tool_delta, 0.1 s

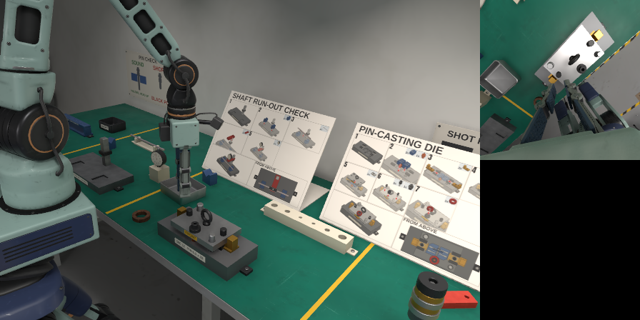R -119 448 806, 0 100 0, 32 -1 -95, 23. Base. Camera 601, 2 42 91, 100 -5 0

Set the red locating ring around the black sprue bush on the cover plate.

R500500500500500500500 B507531500
